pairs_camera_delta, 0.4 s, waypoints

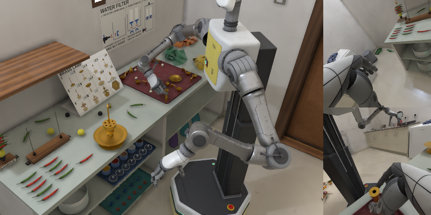R 30 -109 2012, 69 58 43, 0 60 -80, 22, tips 14 25 134, 17 78 135, 7 47 80, -11 44 71. L 28 284 1235, -2 80 60, 95 -17 27, 104, tips 9 10 133, 25 -112 135, 7 -113 135, -11 -113 131. Base. Camera 1189, 2 -80 -60

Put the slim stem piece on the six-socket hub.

R: position x=+0 y=+6 z=+4 rotation rx=+0.1 ry=-0.3 rz=+0.2 grip=-7 thumb thumb_x=+0 thumb_y=+4 thumb_z=+0 index index_x=-1 index_y=-6 index_z=+0 middle middle_x=-1 middle_y=+0 middle_z=+0 ring ring_x=+0 ring_y=+0 ring_z=+0 | L: position x=+0 y=+0 z=+0 | base forward=+0 left=+0 turn_left=+0.0
